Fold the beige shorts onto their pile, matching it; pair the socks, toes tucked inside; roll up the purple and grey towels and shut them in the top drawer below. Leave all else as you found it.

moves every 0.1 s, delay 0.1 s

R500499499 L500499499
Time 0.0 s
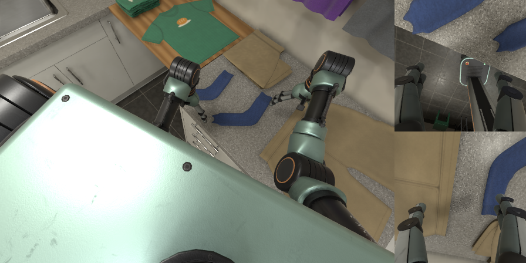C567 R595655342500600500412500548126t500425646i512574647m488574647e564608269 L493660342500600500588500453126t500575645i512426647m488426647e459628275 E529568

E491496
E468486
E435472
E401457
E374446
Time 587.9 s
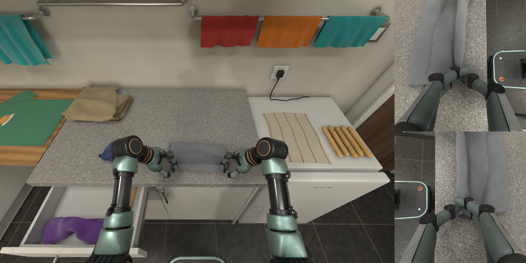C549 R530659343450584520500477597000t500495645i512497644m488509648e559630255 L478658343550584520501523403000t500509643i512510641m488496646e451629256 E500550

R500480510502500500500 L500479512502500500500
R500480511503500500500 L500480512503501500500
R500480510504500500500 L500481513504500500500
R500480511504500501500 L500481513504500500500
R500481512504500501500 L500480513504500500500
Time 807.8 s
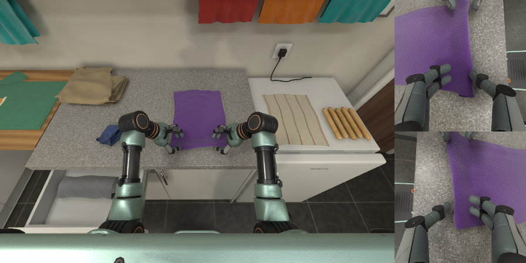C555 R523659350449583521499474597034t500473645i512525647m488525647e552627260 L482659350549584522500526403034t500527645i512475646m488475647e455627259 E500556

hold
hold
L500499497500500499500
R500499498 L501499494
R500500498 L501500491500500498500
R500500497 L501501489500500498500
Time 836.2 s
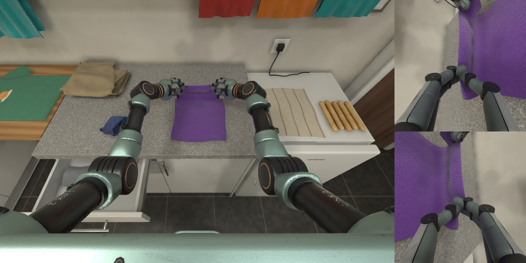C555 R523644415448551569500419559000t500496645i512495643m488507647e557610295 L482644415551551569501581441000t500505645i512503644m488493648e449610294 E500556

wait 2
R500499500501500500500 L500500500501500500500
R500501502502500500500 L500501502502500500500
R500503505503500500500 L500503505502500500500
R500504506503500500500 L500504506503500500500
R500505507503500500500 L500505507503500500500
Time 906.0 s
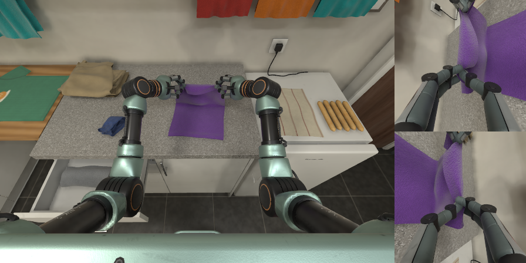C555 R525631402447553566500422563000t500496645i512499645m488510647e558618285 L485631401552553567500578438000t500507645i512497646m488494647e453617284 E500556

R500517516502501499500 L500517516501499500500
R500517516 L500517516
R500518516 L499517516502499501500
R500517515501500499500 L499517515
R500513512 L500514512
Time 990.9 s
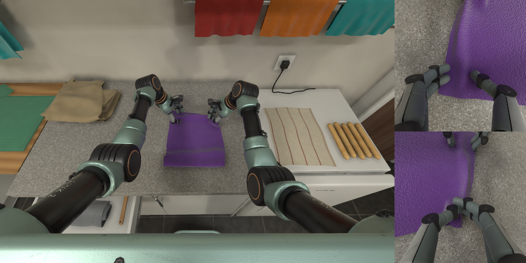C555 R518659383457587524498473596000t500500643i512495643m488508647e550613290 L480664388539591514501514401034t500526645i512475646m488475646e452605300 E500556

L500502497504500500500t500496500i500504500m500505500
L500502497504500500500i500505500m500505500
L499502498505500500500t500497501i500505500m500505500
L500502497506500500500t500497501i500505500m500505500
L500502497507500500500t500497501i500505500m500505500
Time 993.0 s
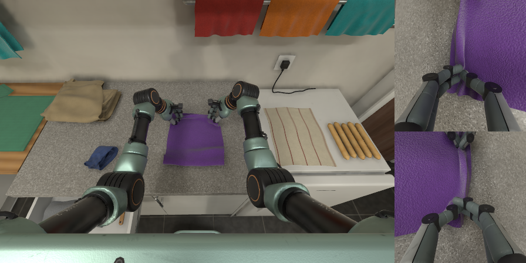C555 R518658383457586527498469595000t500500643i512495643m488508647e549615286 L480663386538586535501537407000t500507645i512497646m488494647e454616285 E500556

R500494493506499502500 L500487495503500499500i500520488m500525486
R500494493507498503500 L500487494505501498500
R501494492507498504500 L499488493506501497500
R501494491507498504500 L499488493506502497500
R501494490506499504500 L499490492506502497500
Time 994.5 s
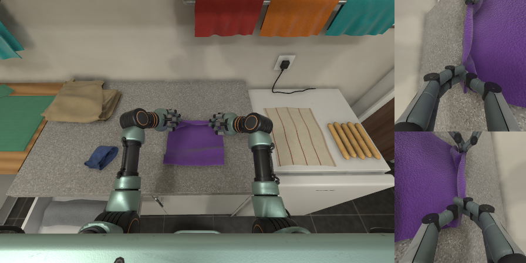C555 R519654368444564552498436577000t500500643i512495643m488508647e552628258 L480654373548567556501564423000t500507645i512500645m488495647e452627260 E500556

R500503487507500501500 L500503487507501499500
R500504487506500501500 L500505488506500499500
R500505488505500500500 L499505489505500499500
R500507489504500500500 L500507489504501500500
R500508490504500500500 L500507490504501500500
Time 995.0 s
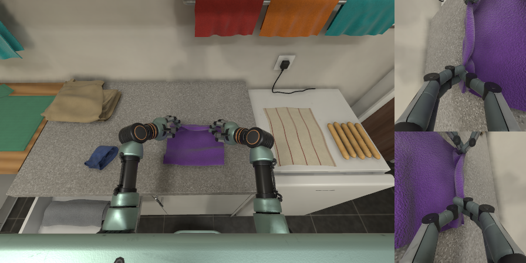C555 R519657362443558558499429570000t500500643i512495643m488508647e552629248 L480657368550560562501571430000t500507645i512500645m488495647e452629251 E500556

R501507492503500500500 L500507492503500499500
R500504495503500500500 L500505494503500499500
R500502497
hold
hold
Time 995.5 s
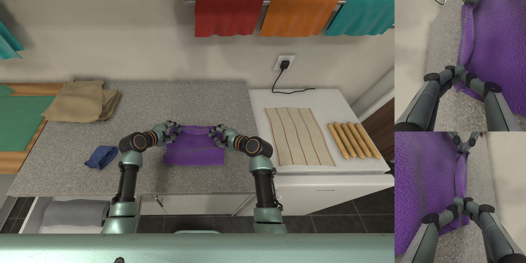C555 R519659360443555561499425567000t500500643i512495643m488508647e552629245 L480659365551557565501575433000t500507645i512500645m488495647e451629248 E500556

R500499500
L500500499
hold
hold
R500499500
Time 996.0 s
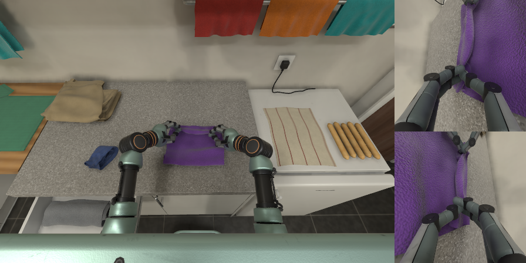C555 R519660360443555561499426567000t500500643i512495643m488508647e552629245 L480660365551557565501575433000t500507645i512500645m488495647e451629248 E500556

hold
hold
hold
R500500498 L500500497
R500501497 L500501494
R500502496 L500502493
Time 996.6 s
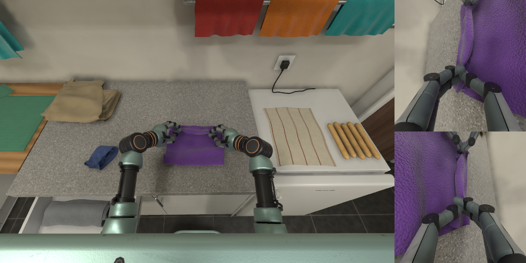C555 R519660360443555561499426567000t500500643i512495643m488508647e552629245 L480660364551557565501574433000t500507645i512500645m488495647e451629247 E500556

R500502496 L501502493
R500502496 L501502493
R500502496 L500503493
hold
hold
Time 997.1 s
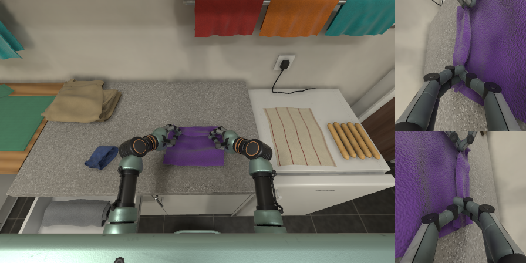C555 R519661359443555561499425567000t500500643i512495643m488508647e552629243 L480661361551557565501575433000t500507645i512500645m488494647e452629244 E500556

hold
hold
R500498500499500500500t500520486i500490493m500477487 L500498500499501500500t500474483i500516490m500522488
R500497500t500503496i500505500m500492494 L500497500498501499500t500490493i500501497m500507495
R500496500499499500500t500483502i500517503m500509499 L500497500498501499500t500510499i500483501m500489499
R500496501498499500500t500478503i500522504m500514500 L500497500t500517501i500478502m500483500
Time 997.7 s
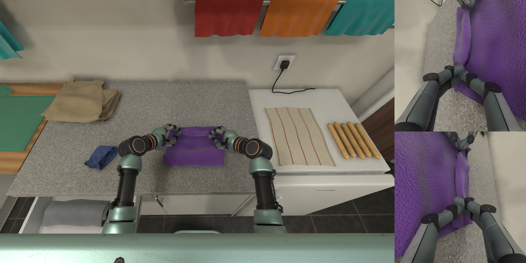C555 R519661359443556560499426568000t500498642i512498642m488510646e552629244 L480661362552558563501573432000t500507644i512497644m488492646e451630245 E500556

R500496501498500500500t500474504m500516500 L500497501499500500500t500520502i500477503m500482501
R500497500498500500500t500483503i500520504m500510500 L500496501498500500500t500512501i500488501m500489501
R500497498495500500500t500494501m500503500 L501496498495500500500t500504500i500496500m500496500
R500497496492500500500t500501500 L500496496492500500500t500499500
R500495495491500501500t500501500 L500495495491500500500m500501500
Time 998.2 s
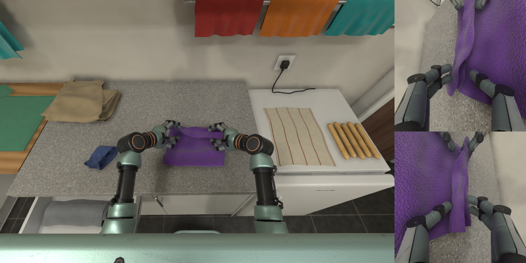C555 R519659359443561555499432573031t500475646i512522647m488523647e552629247 L480660361552562559501568427031t500525645i512477647m488476647e451629248 E500556

R500493494490500501500 L500493495491500500500
R500493494490499500500 L501493494491500500500
R500493494490499500500 L500493494490500500500
R500494493491500500500 L500494493490500500500
R500495492491500500500 L500494493490500500500
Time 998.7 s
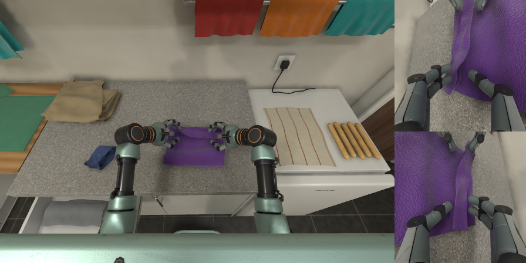C555 R519657355442569544499446584030t500475646i512523647m488523647e552629251 L480657358552571547501554416030t500524646i512477647m488477647e451629252 E500556

R500495492490500500500 L500495492490501500500
R500495493491500500500 L500495492491501500500
R500497495494500500500 L500497495494500500500
hold
hold
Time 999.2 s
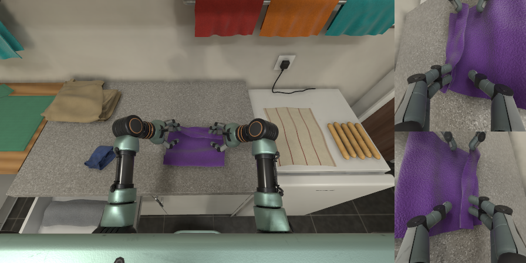C555 R519656353442574535499457590030t500475646i512523647m488523647e552628254 L480656355552577538501544410030t500524646i512477647m488477647e451628256 E500556

hold
R500496500t500492500i500508500m500508500 L500496499t500508500i500492500m500492500
R500493501t500484500i500517500m500516500 L500493500t500517500i500484500m500483500
R500490504t500478500i500523500m500523500 L500491503t500523500i500478500m500477500
R500490506 L500490506
R500492507498499500500 L500492508498500500500
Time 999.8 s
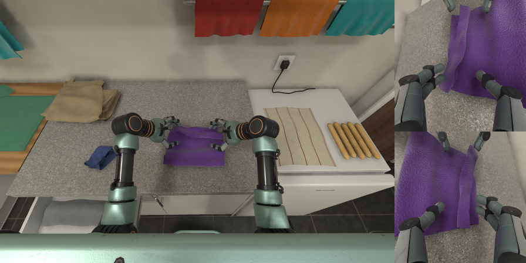C555 R519652354442574535499456590071t500455646i512543647m488543647e552628257 L480653357552576538501544410071t500545646i512457647m488457647e451628258 E500556

R500495506495499500500 L501495508495500501500
R499497507493500499500 L502497508493500501500
R498499507491500499500 L503498508492500502500
R497499507490500499500 L503499508491499502500
R497499507489500499500 L504499509490499502500
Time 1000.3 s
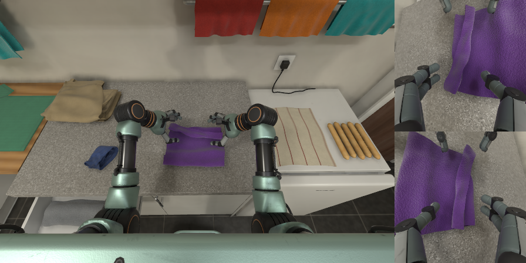C555 R518651358443578524498469595077t500452646i512547647m488547647e552626266 L481652361550582528501532405078t500548646i512454647m488453647e453625268 E500556

R496498507490500498500 L504499509490499502500
R496499507490500497500 L505498510491500502500
R497499507490500497500 L504498509491500502500
R497499506490500497500 L504498508490499502500
R497498505490501496500 L503499506490499502500
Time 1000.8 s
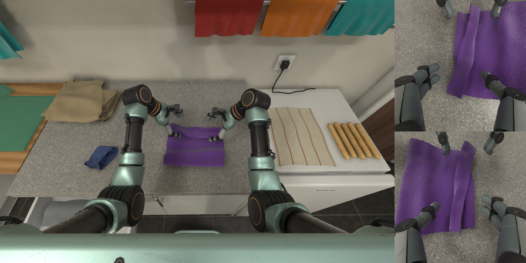C555 R516652362447584509497487599078t500452646i512547647m488547647e550620279 L483652366547587513501515401078t500548646i512454647m488453647e454619281 E500556

R498499504491501496500 L502500505491500502500
R499502503494501496500 L501503504494500502500
R500507502497500497500 L500506503497500501500
R499510501 L500509502
R500510501 L500511500
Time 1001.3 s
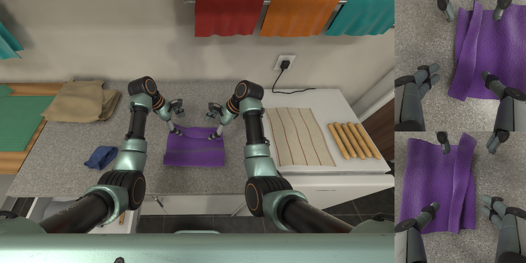C555 R516654363452587501497497600078t500452646i512547647m488547647e549617284 L483654368545589505501505400078t500548646i512454647m488453647e454615287 E500556

R501509500 L500510499
R501506499501501499500 L500507499
R500503499
R499500499500500500500
hold
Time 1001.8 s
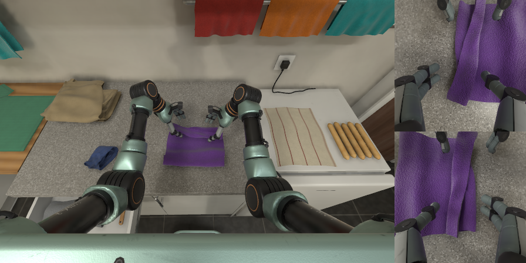C555 R516658364452588502498497600078t500452646i512547647m488547647e549617284 L483658369545589505501505400078t500548646i512454647m488453647e454615287 E500556

hold
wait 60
R501501499 L499501497
R501503499501500499500 L499504495
R502506500 L498507494
R501509500501501499500 L498508494
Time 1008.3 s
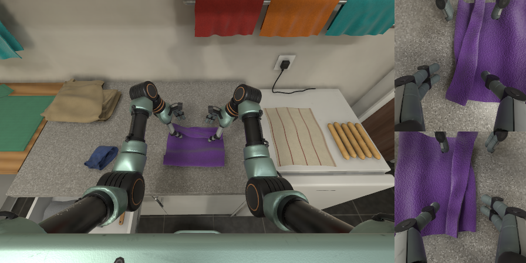C555 R516659364453588502497496600078t500452646i512547647m488547647e549617284 L483659368545589505501505400078t500548646i512454647m488453647e454616285 E500556

R502511500 L499510495
R501510499 L500510497
R500508499501500499500 L500509498
R500506498 L500506499
hold
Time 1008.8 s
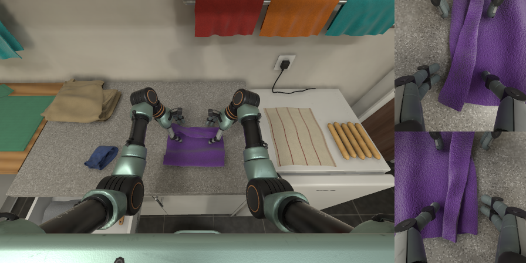C555 R516664364454589503498495600078t500452646i512547647m488547647e549618283 L483664366545589505501505400078t500548646i512454647m488453647e453617284 E500556

R500501499
R500500499
hold
Rt500504500i500496500m500496500 Lt500495500i500504500m500504500
Rt500505500i500495500m500495500 Li500505500m500505500
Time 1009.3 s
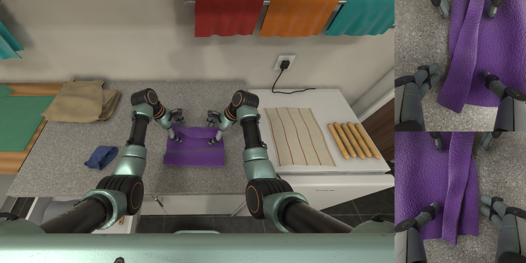C555 R517664364454589503498495600077t500452646i512546647m488547647e549618283 L483665367545589505501505400077t500548646i512454647m488454647e453617284 E500556

Lt500495500m500505500
Ri500495500m500495500 Lt500495500i500505500m500505500
Rt500504500i500495500m500495500 L500500500501500500500t500495500i500505500m500505500
Rt500504500i500495500m500495500 Lt500495500i500505500m500505500
R500500499501500501500t500504500i500495500m500495500 Lt500495500i500505500m500505500
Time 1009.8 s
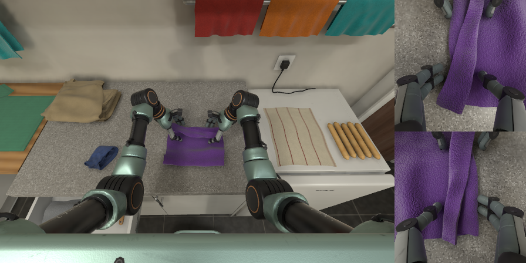C555 R517664365454589503498495600065t500458646i512539647m488541647e549618283 L483665367545589505501505400063t500541645i512462647m488461647e453617284 E500556

Rt500505500i500495500m500495500 L500500499501500500500t500495500i500505500m500505500
R500499499t500505500i500495500m500495500 Lt500495500i500505500m500505500
Rt500505500i500495500m500495500 L500499499501500500500t500495500i500505500m500505500
Rt500505500i500495500m500495500 L500498499t500495500i500505500m500505500
R500498500501500500500t500505500i500495500m500495500 L500498499502500500500t500495500i500505500m500505500
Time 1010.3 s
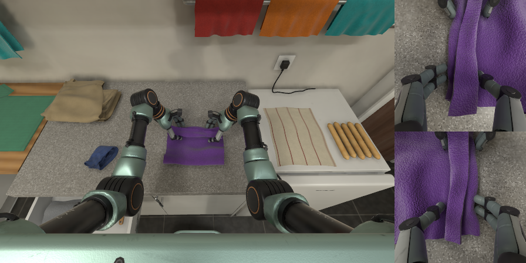C555 R517664364453588504498495600052t500464646i512532647m488535647e549618283 L482664367545589506501506400050t500535645i512469647m488467647e453617284 E500556

Rt500505500i500495500m500495500 Lt500495500i500505500m500505500
R500498499501499501500t500505500i500495500m500495500 L501498499t500495500i500506500m500505500
R500497499501499501500t500506500i500494500m500495500 L501498499501500500500t500495500i500506500m500505500
R500497499501500501500t500506500i500494500m500495500 L500498499502500500500t500495500i500505500m500505500
R500498499501500501500t500506500i500494500m500495500 L500498499t500495500i500506500m500505500
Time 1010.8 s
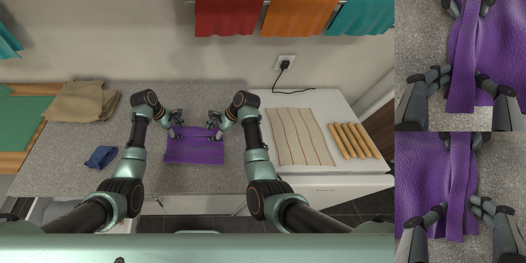C555 R517663364452588505498493600037t500472646i512524647m488527647e549618282 L483664366545589508501509400035t500528646i512477647m488474647e453618282 E500556

R500498499502500501500t500506500i500494500m500495500 L500497499502500500500t500495500i500506500m500505500
R500498499502500501500t500506500i500494500m500495500 Lt500495500i500506500m500505500
R500498498502500501500t500506500i500494500m500494500 L500498498502500500500t500495500i500506500m500505500
R500498498502500501500t500506500i500494500m500494500 L500498499502500500500t500495500i500506500m500506500
R500499499502500501500t500506500i500494500m500494500 L500498498502500500500t500495500i500506500m500506500
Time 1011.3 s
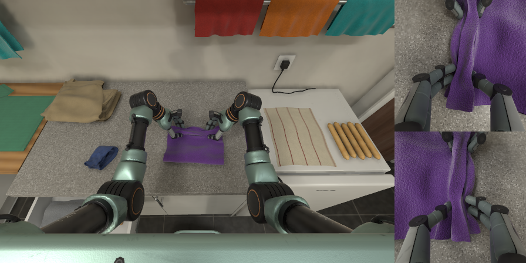C555 R516663364451587508498490599021t500480646i512516647m488521647e550619280 L483663367545589511501512401021t500521646i512485647m488481647e454619281 E500556

R500499499503500501500t500506499i500494499m500494499 L500498498503500500500t500495500i500506500m500506500
Rt500507499i500494499m500493499 L500499499503500500500t500494500i500506500m500506500
R500499498502500500500t500507499i500494499 L500499499503500500500t500494499i500506499m500507499
R500499499502499500500i500495500m500494500 Lt500494499i500507499m500507499
R500499499t500506500i500495500m500494500 Lt500493499i500506499m500508499
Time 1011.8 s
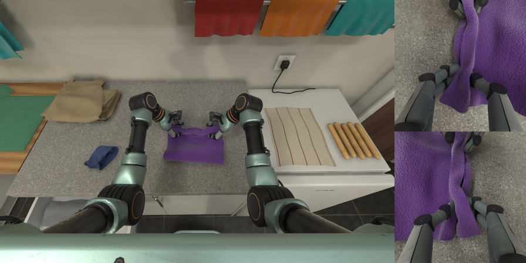C555 R516662365450586511497486599009t500486646i512509647m488515647e550620279 L483663367545588515501516401009t500516646i512493647m488486648e454620279 E500556

Rt500502500i500494500m500494500 Lt500498500i500506500m500508499
Rt500501499i500493499m500492499 Li500506500m500508499
Ri500493499m500492499 Lt500499499m500509498
Ri500493499m500492499 Lm500510498
Rm500492499 Lm500510498
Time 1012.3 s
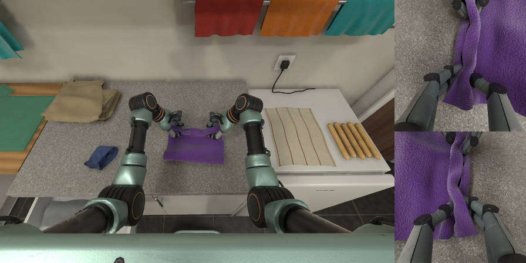C555 R516662365450586511497486599007t500483647i512505648m488510648e550620279 L483663367545588515501516401006t500517647i512497648m488491649e454620279 E500556

Rm500492499 Lt500492497i500505497m500506497
Rm500491499 Lt500487495i500508496m500509495
Rt500508497i500495497m500495497 Lt500484494i500511495m500512494
Rt500512495i500491496m500492495
Rt500517494i500488495m500489494 Lm500511495
R500498499t500516494 L500498499
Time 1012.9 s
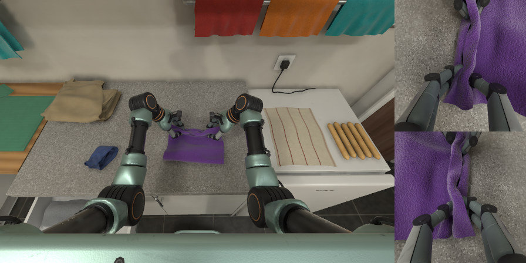C555 R516662364450586511497486599005t500483647i512503648m488507648e550620279 L483663367545588515501516401002t500515646i512498647m488493648e454620279 E500556

R500495499 L500495499
R500491499 L500491498
R500486498500500501500 L500487498
R501483497501500502500 L500484497501500500500
R501483496503500503500 L500482496504500499500
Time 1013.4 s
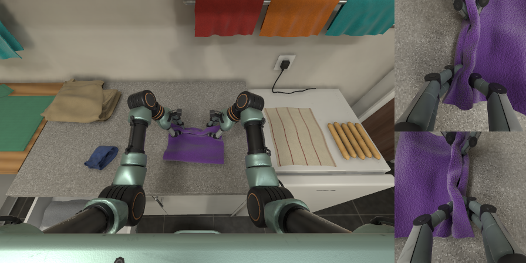C555 R516658364449585511497485599005t500483647i512503648m488507647e550620278 L483658366545588515501517401002t500515646i512498647m488494648e455620278 E500556

R501484495504499503500 L500483494505500499500
R501483494505499503500 L499483494505500498500
R500483494505499502500 L499483495505500498500
R500485495504499502500 L500484494504501499500
R500485496504499502500 L500485495503501499500
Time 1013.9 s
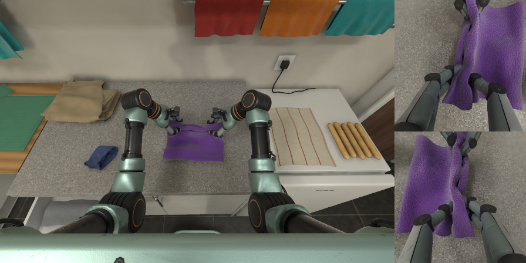C555 R516649362445582517497478597005t500483647i512503648m488507647e550622275 L483650364547585523502525403002t500515646i512498647m488494648e455622274 E500556

R501489496 L500489496503500499500
R501493497502500501500 L500493497
R500496498
hold
hold
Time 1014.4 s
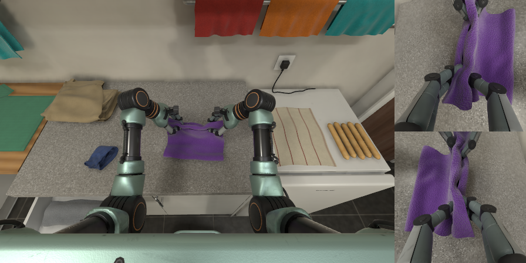C555 R517646361443580519497475597004t500483647i512503648m488507647e551623273 L483647363548584525502527404001t500514646i512498647m488494648e455623273 E500556

hold
R500494498501500501500 L500494497502501500500
R501488496503499501500 L500488495503501499500
R501483494505499502500 L500483492504501498500
R500481492505499503500 L499481491505501497500
R500479492506499503500i500488494 L499479490506501497500
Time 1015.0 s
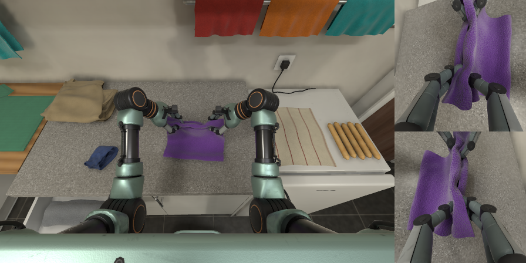C555 R517641360441577523497469595004t500484647i512503648m488507648e551624271 L483641361551581529501533406001t500514646i512498648m488494648e455624270 E500556

R500478492506499503500 L499478491506501497500
R500478493506499502500 L500478491506501497500
R501479493506499502500 L500479492506502497500
R500478493507499503500 L500478492506502497500
R500478493507499502500 L500479491506501497500
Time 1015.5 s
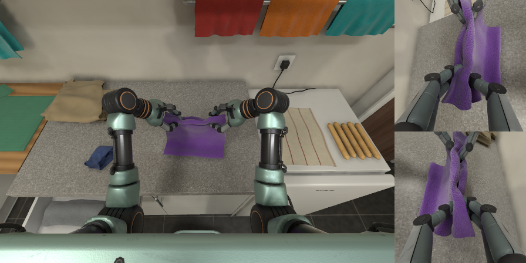C555 R517629356437571531497459591004t500484646i512503648m488507648e552625268 L483630357555575536501543410001t500514646i512498648m488494648e454625267 E500556

R500478493506499502500 L500478490505501497500
R500478492505499502500 L500478491505502497500
R500479492505499502500 L500478492505502497500
R500479492506500502500 L500479492505502497500
R500478492506500502500 L499478491505502497500
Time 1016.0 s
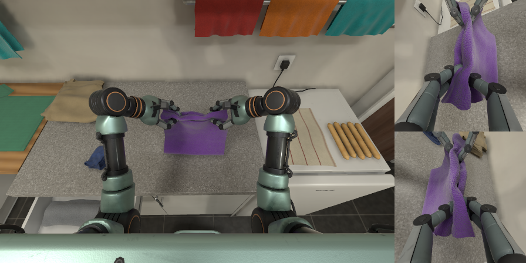C555 R517618353434566537498449586004t500484646i512503648m488507648e552626266 L483618353560568541501551414001t500514646i512498648m488494647e452626265 E500556

R500478492506499502500 L499478491506502498500
R500478493506499501500 L500479491506502498500
R501479493506499501500 L501479492505502497500
R501478493506499501500 L500478492505502497500
R500478493505499501500 L499478493505502497500
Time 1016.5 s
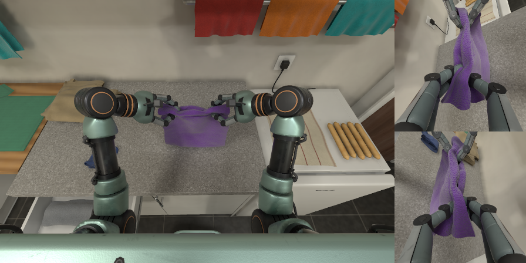C555 R517607350432560543498441580004t500484646i512503648m488507648e552626266 L483607350564562546501559419001t500514646i512498648m488494647e448626265 E500556

R500477493505499502500 L500478493505502497500
R500478493505499502500 L500478493505503497500
R501478494505499502500 L500477493505503497500
R500479494505498503500 L500478494505503497500
R500483495504498503500 L500483495504502497500
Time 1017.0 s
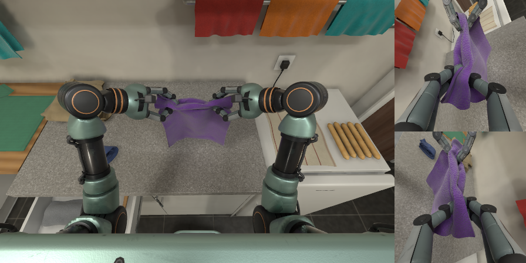C555 R517596347429554546499434575004t500484646i512503648m488507648e554625269 L483596347569554548501566425001t500514646i512498648m488494647e442626268 E500556

R501488496503498502500 L500488497503502498500
R500493498 L500493498
hold
R500499499 L500499498501500499500
hold
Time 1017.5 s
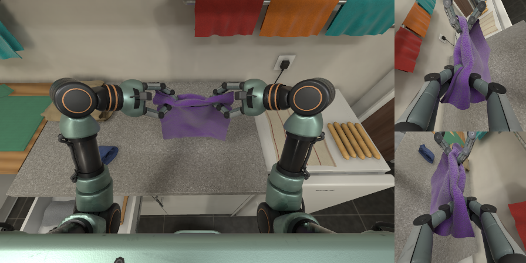C555 R517593347428551546499432573004t500484646i512503648m488507648e556625270 L483593346571551549501568427001t500514646i512497648m488494647e439625268 E500556

hold
L500499499
hold
hold
R501500498
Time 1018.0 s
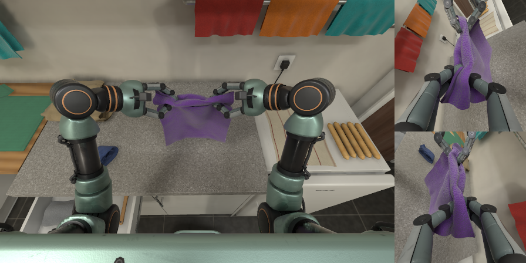C555 R517593347428551546499432573004t500484646i512503648m488507648e556625270 L483593346571551549501568427001t500514646i512497648m488494647e438625268 E500556

hold
hold
hold
hold
hold
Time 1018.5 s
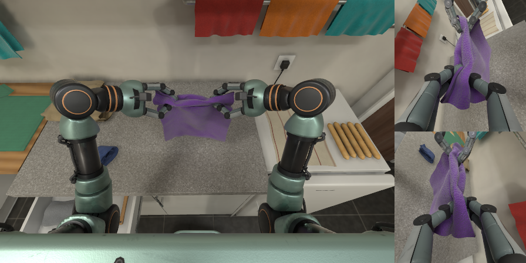C555 R517593347428551546499432573004t500484646i512503648m488507648e557625270 L483593346571551549501568427001t500514646i512497648m488494647e438625268 E500556

hold
hold
hold
hold
hold
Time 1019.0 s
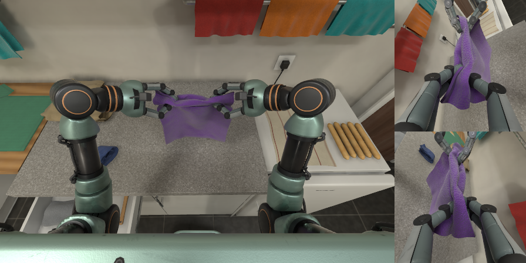C555 R517593347428551546499432573004t500484646i512503648m488507648e557625270 L483593346571551549501568427001t500514646i512497648m488494647e439625268 E500556

hold
hold
hold
hold
hold
